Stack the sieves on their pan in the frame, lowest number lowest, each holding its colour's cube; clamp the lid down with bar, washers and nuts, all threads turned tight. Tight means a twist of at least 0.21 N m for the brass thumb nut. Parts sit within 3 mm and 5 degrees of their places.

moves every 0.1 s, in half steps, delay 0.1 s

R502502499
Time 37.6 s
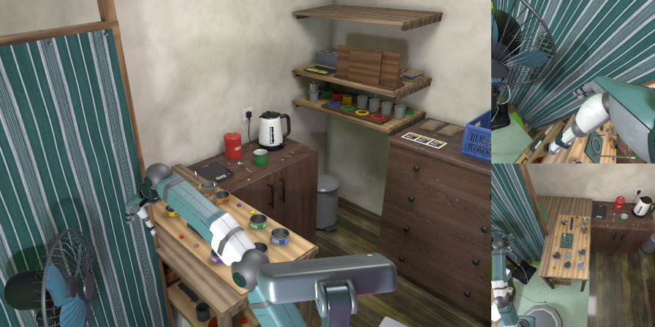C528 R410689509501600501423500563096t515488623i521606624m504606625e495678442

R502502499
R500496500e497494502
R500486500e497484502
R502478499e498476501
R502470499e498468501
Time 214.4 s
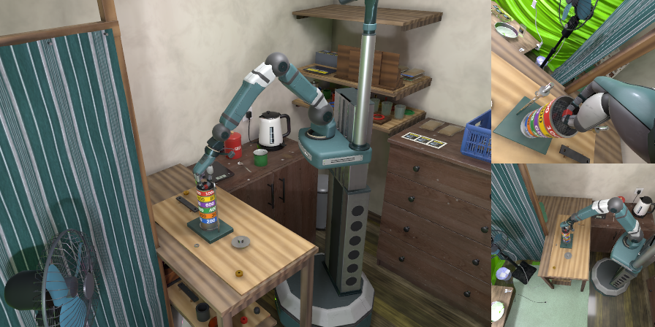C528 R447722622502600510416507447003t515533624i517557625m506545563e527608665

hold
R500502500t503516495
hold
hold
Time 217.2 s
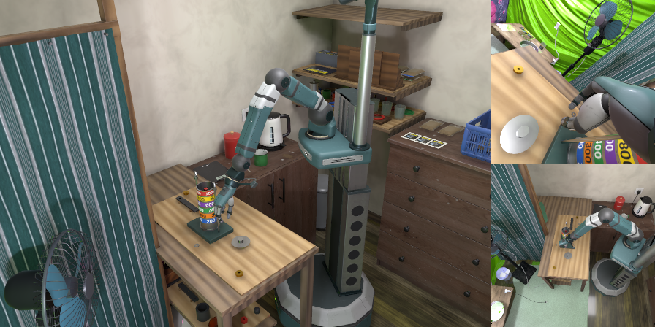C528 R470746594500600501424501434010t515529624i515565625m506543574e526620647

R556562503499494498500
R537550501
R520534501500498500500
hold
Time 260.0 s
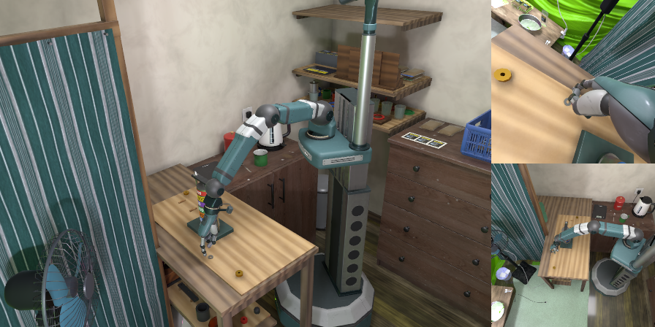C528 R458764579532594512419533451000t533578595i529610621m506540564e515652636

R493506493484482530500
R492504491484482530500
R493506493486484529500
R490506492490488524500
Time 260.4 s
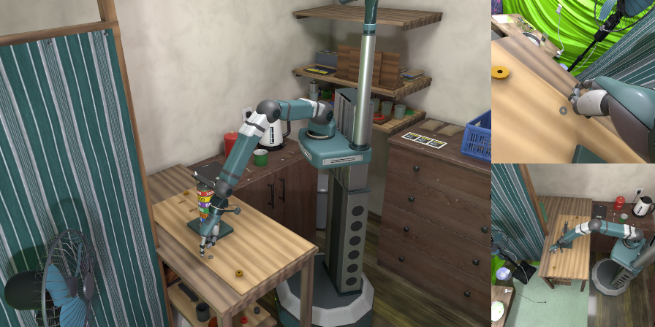C528 R455765577512599505421513439000t533578595i529610621m506540564e516647637

R485510489493492515500
R482510488497498507500
R487506492
hold
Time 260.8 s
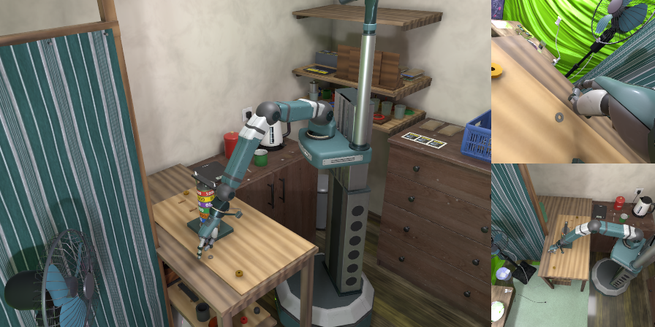C528 R452767575500600500425500434000t533578595i529610621m506540564e516649636

hold
hold
Rt500499501
Rt500489512i497500501m500501501
Rt496464527i492498502m500501504
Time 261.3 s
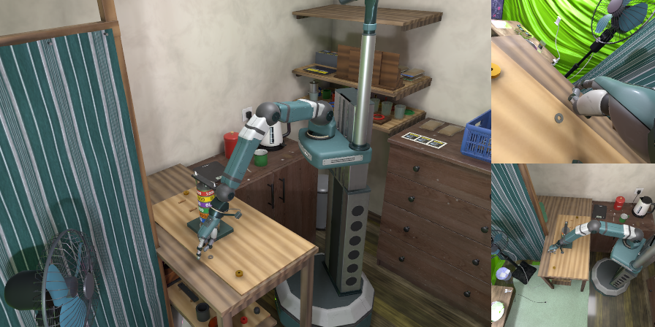C528 R451767575500600500425500434000t533577595i529610621m506540564e516650636

Rt490438530i489496502m501502507
Rt487430519i490496502
Rt486444505m500502505
Rt490466497m500502504
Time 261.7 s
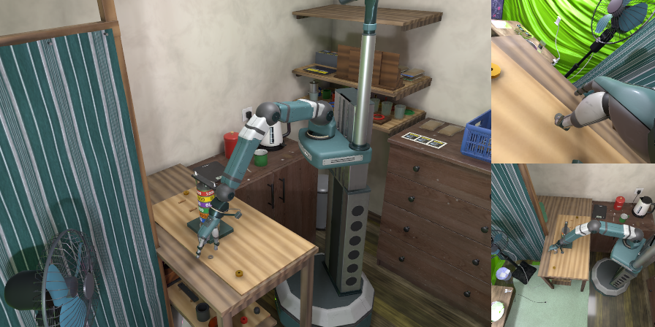C528 R451767575500600500424500434046t523513627i517607623m506542571e516650636

Rt495483496
hold
hold
hold
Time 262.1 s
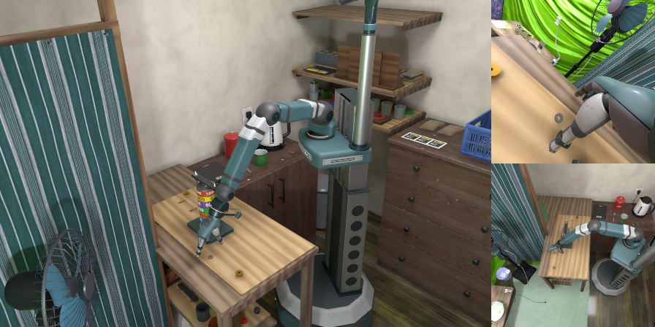C528 R451767575500600500424500434070t516489623i516606624m506543574e516650636

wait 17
R500502500t499510501i499490502
R500504500t499516500i499482498
R500506500t500515498
R500508500t500512493i500487490
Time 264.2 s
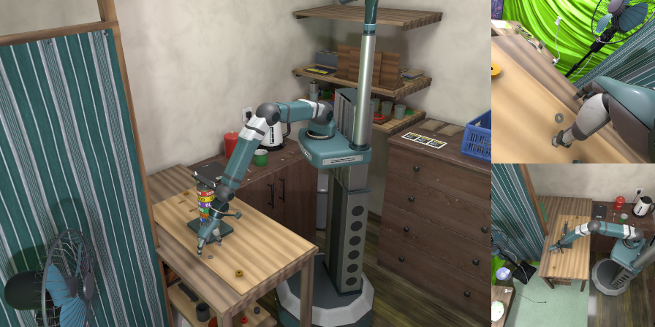C528 R451768575500600500424500434052t515500624i515591624m506543574e516650636

R501510502t501512485i501488484
R501512502t501510485i502489487
R500514500t501511489i501490492
R500516500t499502497i499502500
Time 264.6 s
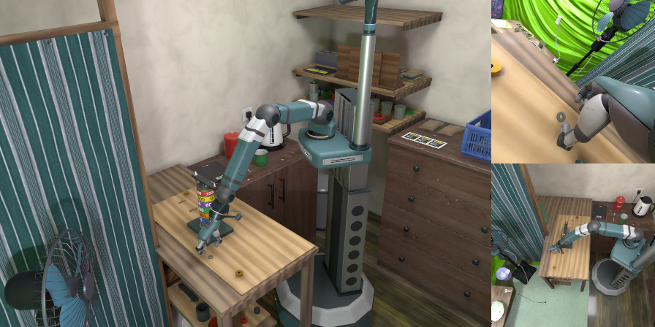C528 R451770575500600500424500434030t516515609i516576608m506543574e515652636

R500520500t500504498i500499499m500500499
R500526500t500501499i500499499m499500500
R500532500t500504498i501494498m500500499
R500534500t500505499i501492498m500500497
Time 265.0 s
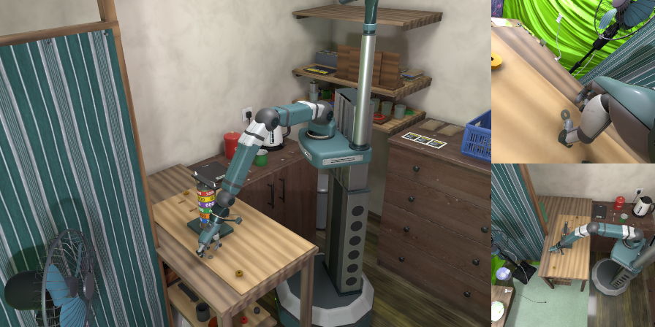C528 R451775575500600500425500434024t516519606i516574607m506543574e515655635

R500526500t500506499i501493498
R500516500t500499501i500500501m500500501
Rt501501500i500499501m500500501
Rt501499501i500504502m500500503
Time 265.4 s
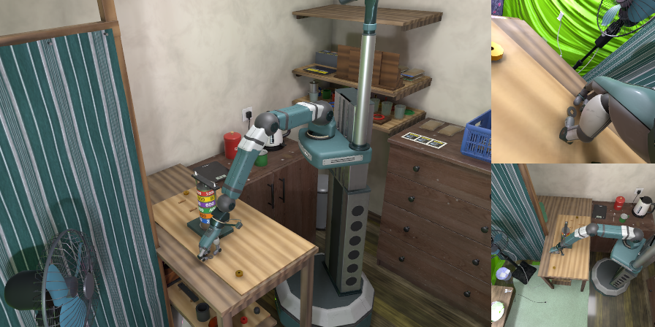C528 R451780575500600500425500434018t516523606i517568607m506543572e514660635

Ri500502501
hold
Rt500505500i500495500
Ri500495500
Ri500495500
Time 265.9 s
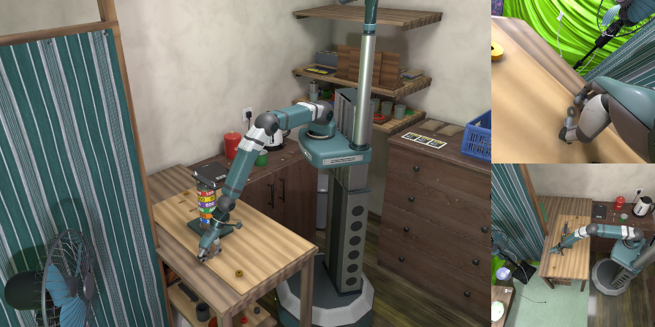C528 R451779575500600500425500434018t517524607i517570608m506543574e514660635

Ri501495500
Rt501502500i501495500
Ri501495500
Rt500503500i500495500
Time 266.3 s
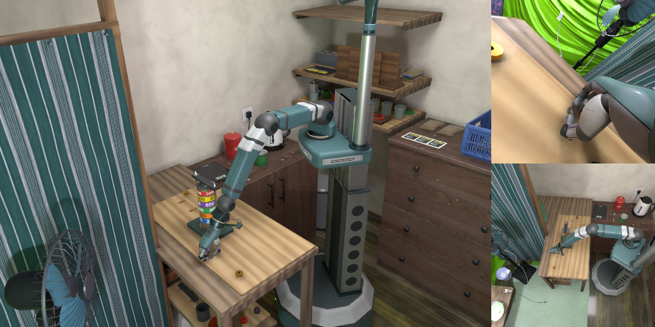C528 R451779575500600500425500434010t517528607i518564608m506543574e514660635

Rt500503500i500495500
Rt500500499i500499499
Rt501503498i501497498m500500498
Rt500506496i501494496m500500497
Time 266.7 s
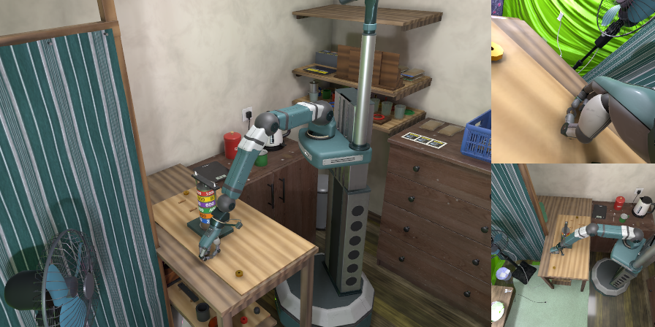C528 R451779575500600500425500434008t518529607i518560608m506543574e514660635

Rt500507497m500500497
Ri501493496m500500497
Rm500500497
Rm500500497
